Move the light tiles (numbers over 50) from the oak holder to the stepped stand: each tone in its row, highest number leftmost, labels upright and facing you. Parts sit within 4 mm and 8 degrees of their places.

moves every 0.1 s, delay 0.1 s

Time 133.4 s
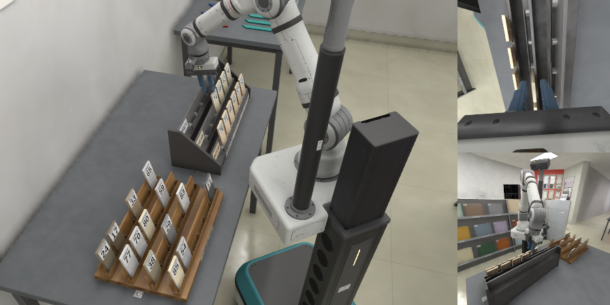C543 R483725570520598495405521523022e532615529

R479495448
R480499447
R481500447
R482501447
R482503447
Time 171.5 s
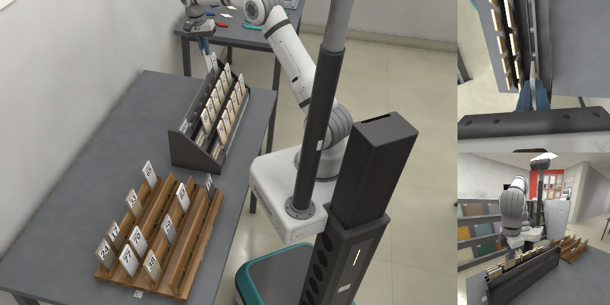C543 R479711614520598495405521523006e527631550

hold
hold
hold
R502509499
R503520499
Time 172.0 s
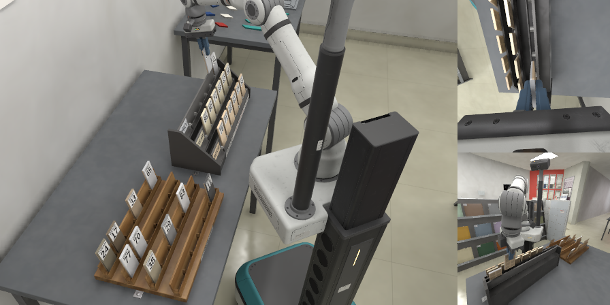C543 R479712614520598495405521523006e527631550

R505528499
R505528499501500500500
R504524498
R503518499
R502513500
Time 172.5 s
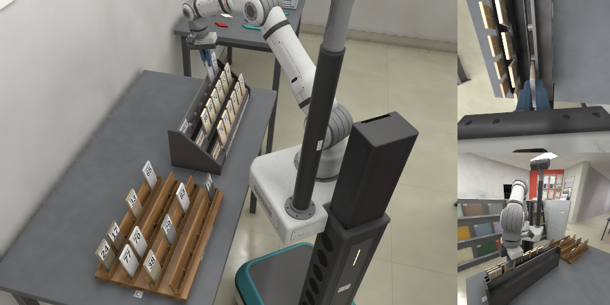C543 R481724614520598496405521523006e526633551

R501509500
hold
R500500499
hold
hold
R500499500500500500516
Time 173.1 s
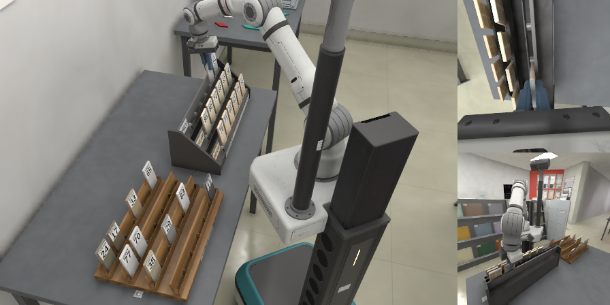C543 R482727614520598496405521523006e526634552

R500498500
R500497500
R499494500
R497487500
R495479499
R491475491
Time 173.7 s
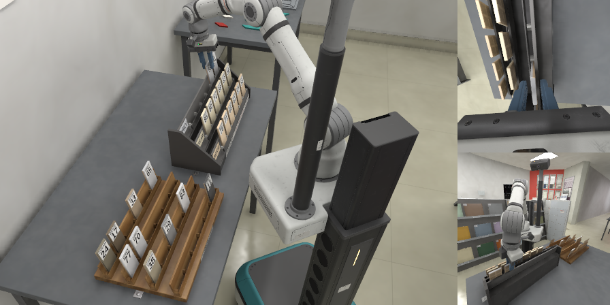C543 R481725614520598496405521523022e526633551

R487477480
R482484465
R479491453
R477498446
R477502444
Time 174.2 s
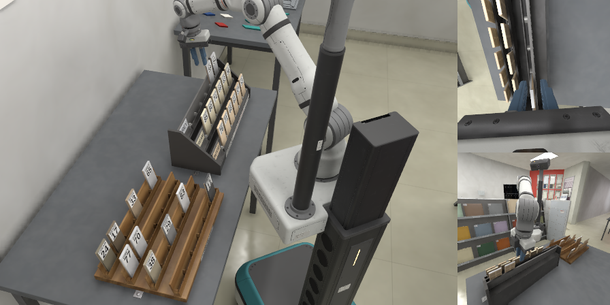C543 R473715598520598496405521523022e524625540

R478505445
R479506445499500500500
R479507445
R479509445
R479510445
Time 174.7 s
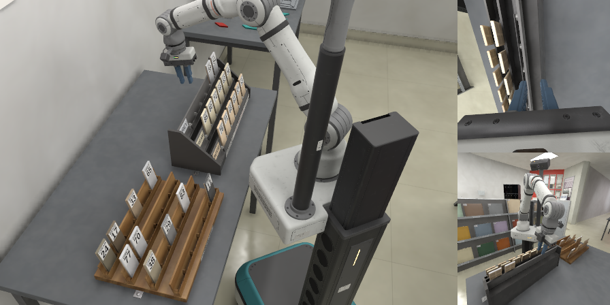C543 R462718572521598496405521523022e521622529

R480511445
R480511445
R480511445
R480512445
R480512445
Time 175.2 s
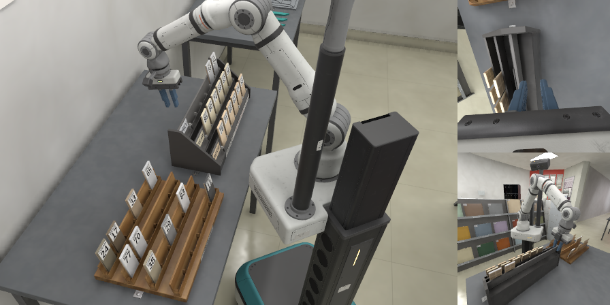C543 R452723544521598496405521523022e515621517

R479511445
R479510446499501501500
R480511446
R481512446
R481515447
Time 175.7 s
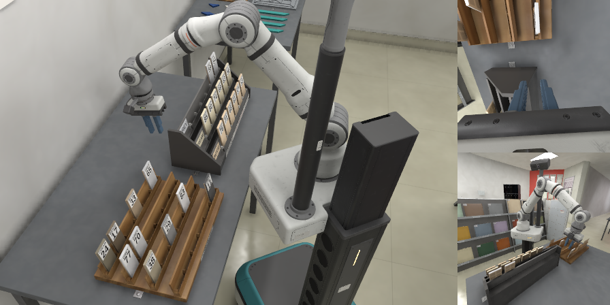C543 R441729516520598495405521524022e508624505

R483519450
R489522462
R495520476
R499513489
hold
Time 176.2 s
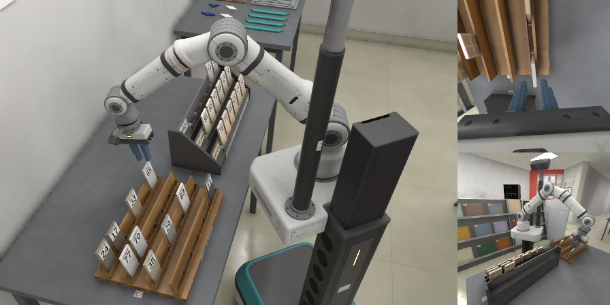C543 R434740493520598495405521524022e500632495

hold
hold
R502508501
R504517500
R505522500
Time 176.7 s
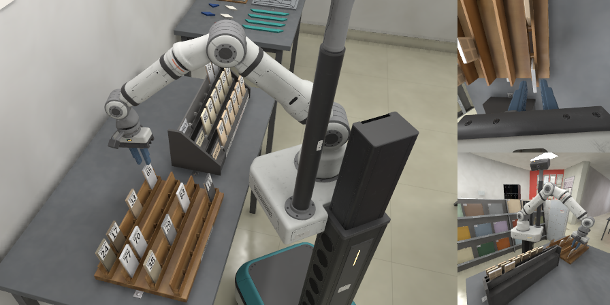C543 R434741493520598495405521524022e500632495

R504520499
R504515499
R502509499500500500478
R501504500
hold
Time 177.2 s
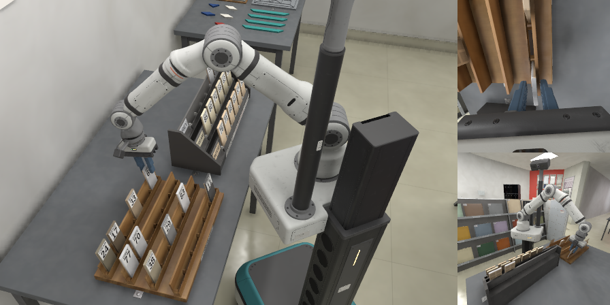C543 R436750493520598495405521524022e497635495

hold
R500500500
hold
hold
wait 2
R498488500
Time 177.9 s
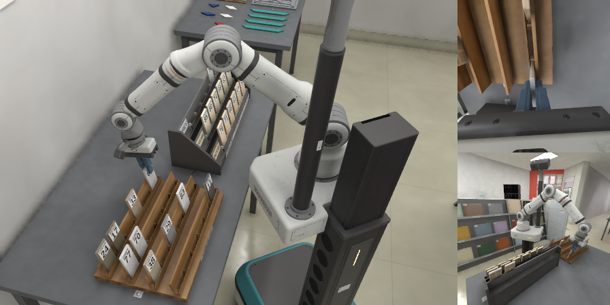C543 R437750493520598495405521524006e497635495

R496475501
R494460503
R495452507
R497448516
R502450525
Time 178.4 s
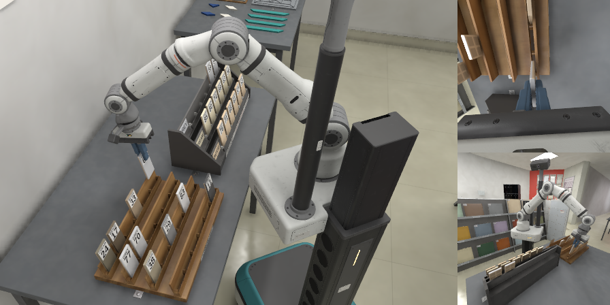C543 R434731496520598495405520524006e504628496

R507455534
R511460540
R514467545
R516473548
R518481551
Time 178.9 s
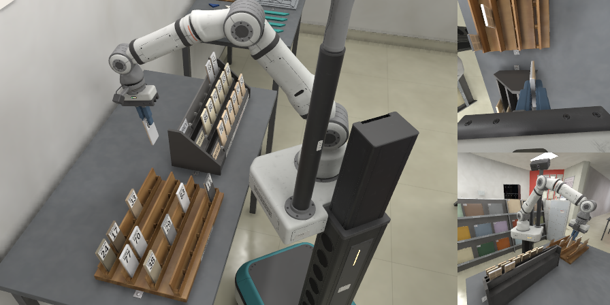C543 R439713514520598494405520524006e511621503

R520487552
R521492553
R522494553
R522495553
R522495553
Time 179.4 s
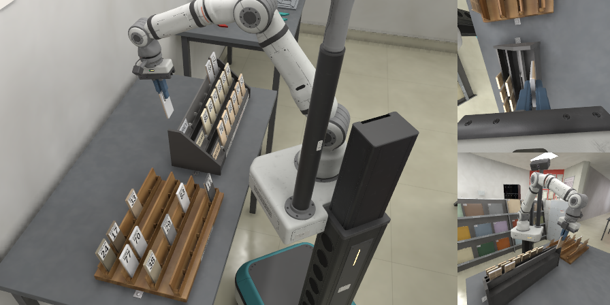C543 R451707544520598494405520524006e520617515

R522495553
R522496553
R523497553
R523498554
R523499553
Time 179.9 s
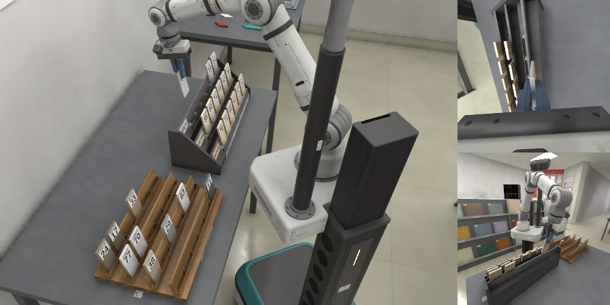C543 R462705572520598494405520524006e525618527

R523501552
R523504551
R522508548
R518513536
R513514523
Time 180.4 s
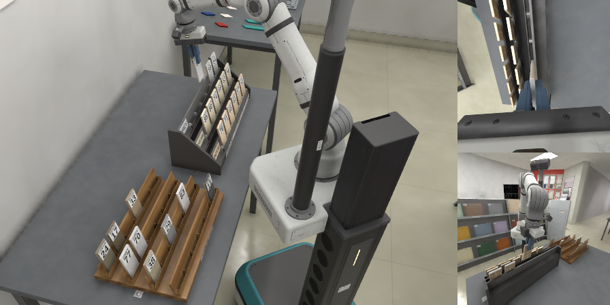C543 R473708595520598494405520524006e527622537

R507510509
R503503502
hold
R500499500500499499500
hold
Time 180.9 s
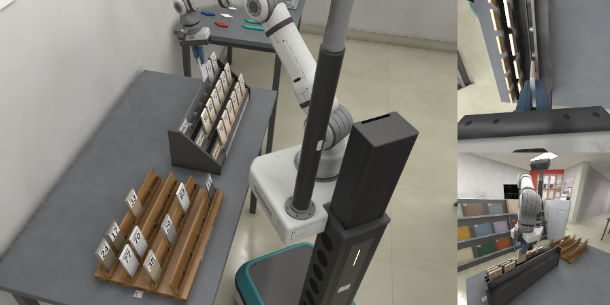C543 R475711599520598495405520524006e527624541

R500500500500500500500
R500500499
hold
hold
hold
R502509500
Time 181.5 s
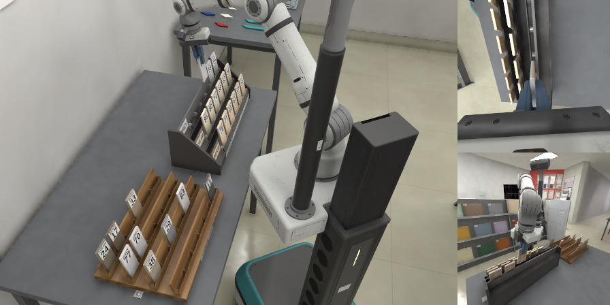C543 R475711599520598495405521523006e527624541

R504519500
R505527500
R505528499
R505525499
R503519499
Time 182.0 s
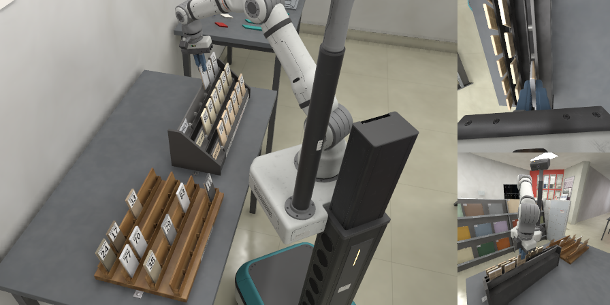C543 R477722599520598495405521523006e526626543

R502512499
R501508499
hold
R500501500
hold
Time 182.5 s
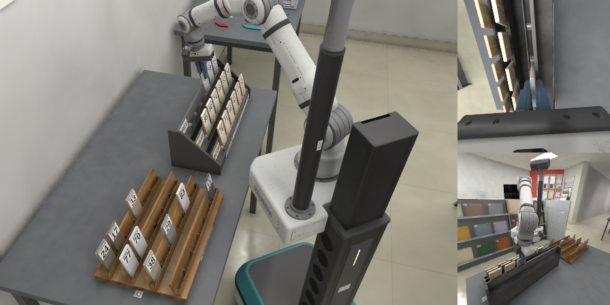C543 R478727598520598495405521523006e525627544

hold
R500499500500500500516
R500498500
R500497500
R499494500
R497486500
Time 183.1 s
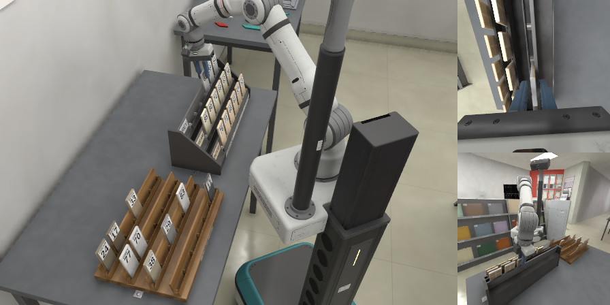C543 R478727599520598495405521523022e525627544

R495478499
R493475491
R490477480
R487482464
R485488451
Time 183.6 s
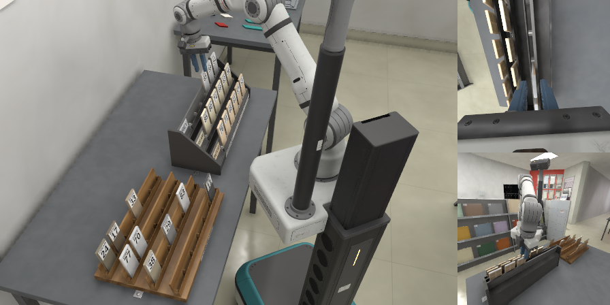C543 R474716593520598495405521523022e526623537

R484493444
R484498443
R485501443500500500500
R486504443
R487504443
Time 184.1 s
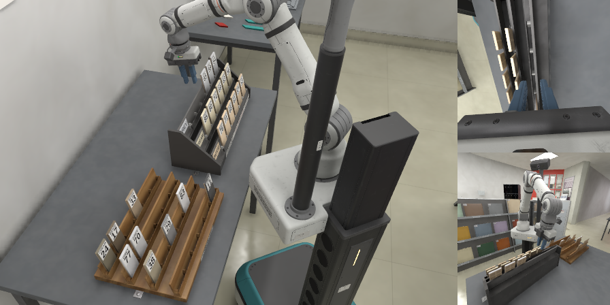C543 R466714565520598496405521523022e525616523

R487506443
R486507443
R487508443
R487508443
R487508444
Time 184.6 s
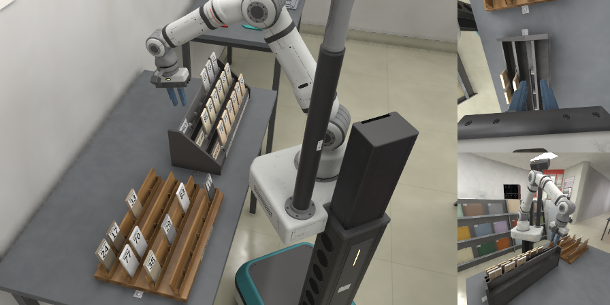C543 R460717538521598496405521523022e523614513

R487508443
R487509443
R488509443
R488509444
R487508444
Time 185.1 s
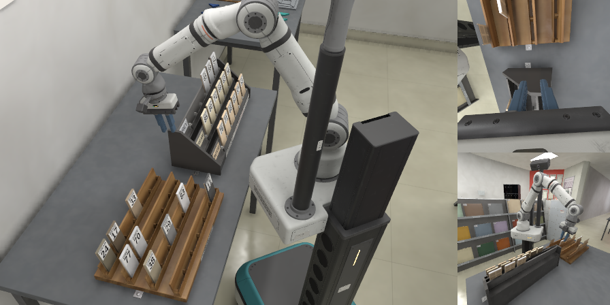C543 R453722506521598496405521523022e518615498

R486507443
R486506443
R487506443499500501500
R487506443
R487507443
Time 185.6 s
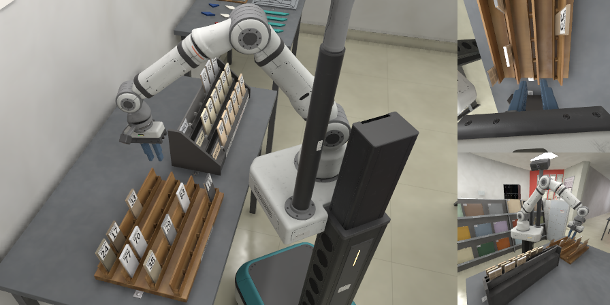C543 R446726480520598496405521523022e513619488

R486508443
R487509444
R488510444
R488511444
R489514445
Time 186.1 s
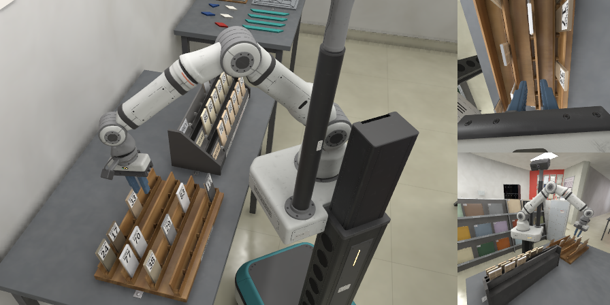C543 R439730447520598495405521523022e505630471

R491517449
R495520462
R498519475
R499512489
R500505497
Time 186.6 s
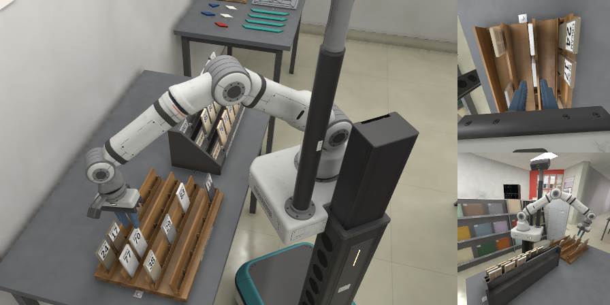C543 R436739427520598495405521523022e500639462

hold
hold
R501508500
R503517499
R504522498
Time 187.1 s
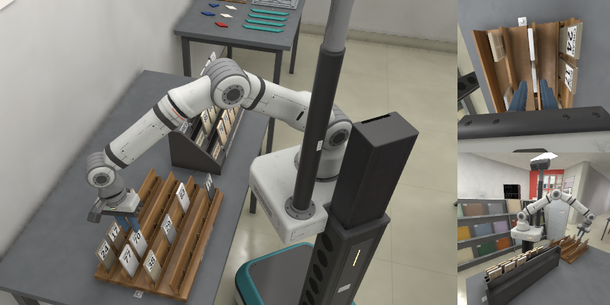C543 R436741427520598495405521523022e500640462

R504519498
R503514499
R502509500500500500478
R501505500
R501502500
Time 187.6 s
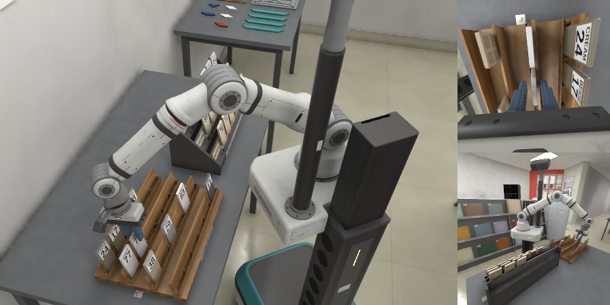C543 R438750426520598495405521523022e498643460

hold
hold
hold
hold
R498489501
R496476502
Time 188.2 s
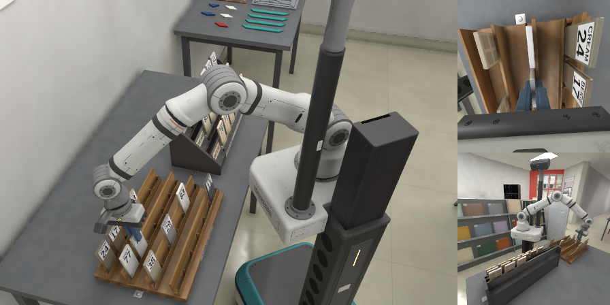C543 R438750426520598495405521523006e498643460

R495462503
R495455506
R496454516
R500458528
R504466540
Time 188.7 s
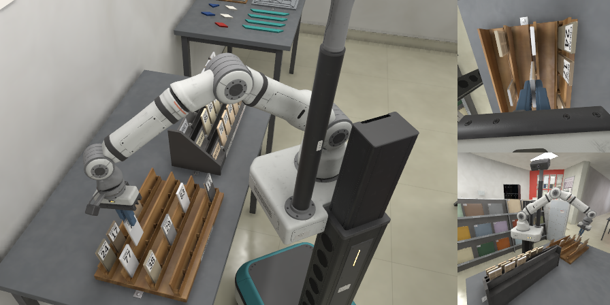C543 R436732429520598495405520523006e502636464

R507472547
R510479551
R511483553
R512487554
R512489555
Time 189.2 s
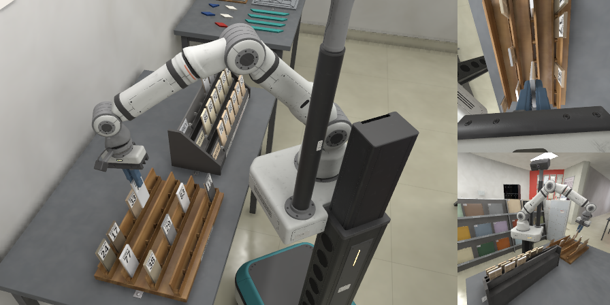C543 R439719453520598495405521523006e510623477

R513491555
R513491555
R513492554
R512492555
R512492555
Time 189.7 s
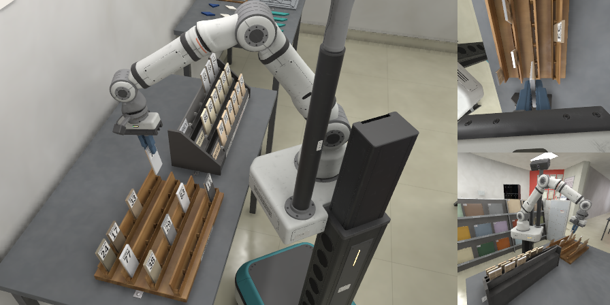C543 R447714484520598494405521523006e519615492

R513492555
R513492555
R513493555
R512493555
R513493555
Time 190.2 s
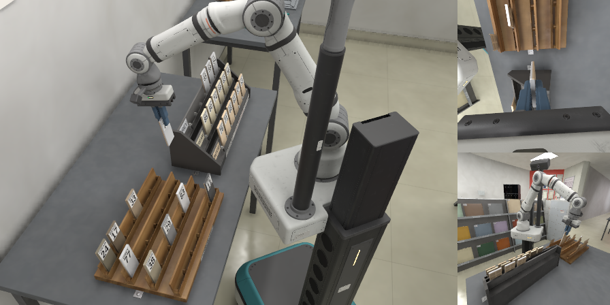C543 R453710510520598494405521523006e523612501

R513493555
R513494554
R513495555
R513496555
R513496555
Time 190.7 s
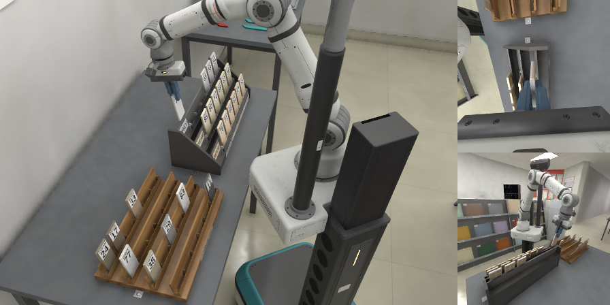C543 R459707538520598494405520523006e527612512

R513497555
R514499555
R515500554
R515503553
R514507549
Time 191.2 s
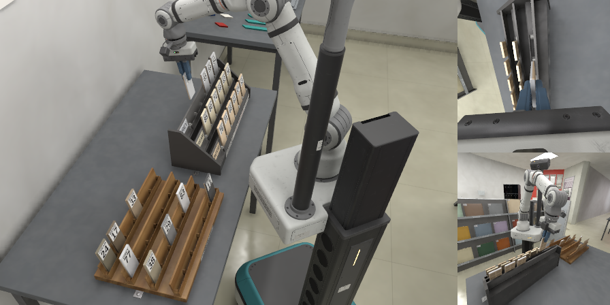C543 R466706567520598494405521523006e528615524

R512511537
R509513523
R505509510
hold
hold
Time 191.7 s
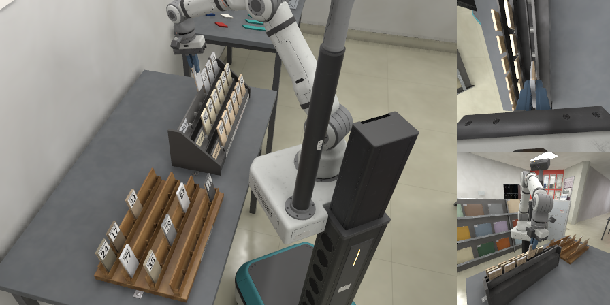C543 R472711583520598495405521523006e527619533

hold
hold
R502509499
R503519498
R505527498
R505528499
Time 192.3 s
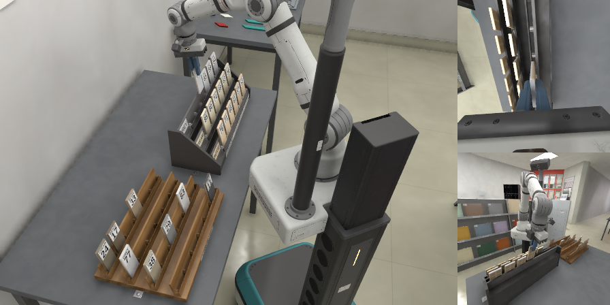C543 R472716583520598495405520523006e526620533

R505525499
R503519499
R502513499
R501508499
hold
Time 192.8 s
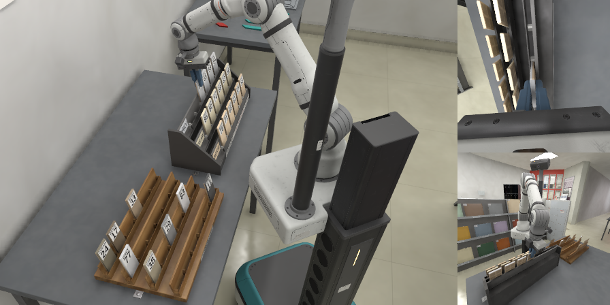C543 R474726583520598495405520523006e525622535

R500501500
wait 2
R500500500500500500516
R500499500
R500497500
R499494500
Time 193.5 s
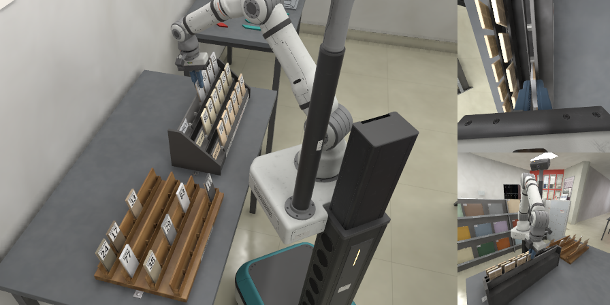C543 R474727583520598495405521523014e525622535

R497486500
R495479499
R492475491
R490477480
R487482464
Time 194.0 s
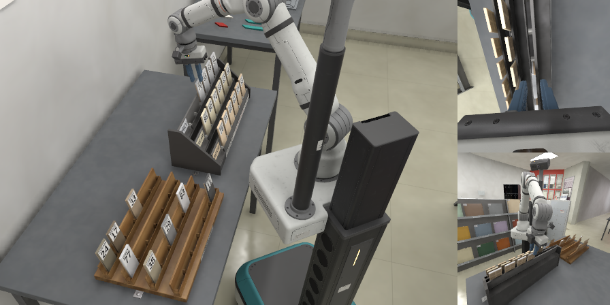C543 R472718581520598495405520523022e526620533

R485488452
R484493445
R484497443
R485501443
R486503443
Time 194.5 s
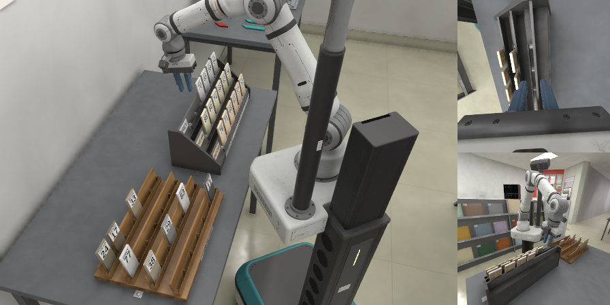C543 R463714552520598495405521523022e525614518

R487505443
R487505443
R486506443
R486507443
R487508443
